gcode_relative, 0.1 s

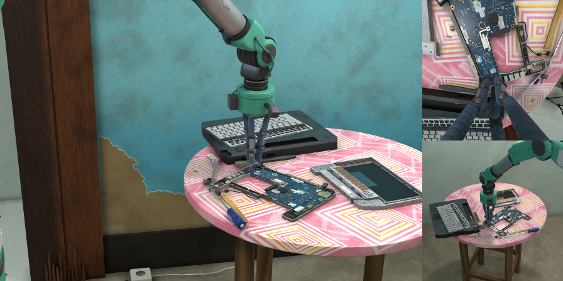R 782 467 48, 0 0 -100, -48 -88 0, 15. Camera 347 -1217 821, 17 91 -39, 98 -18 1

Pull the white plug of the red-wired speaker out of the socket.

G91 G1 X-0.5 Y-0.3 Z0.8 A0.0 B-0.1 C2.0 S14.9
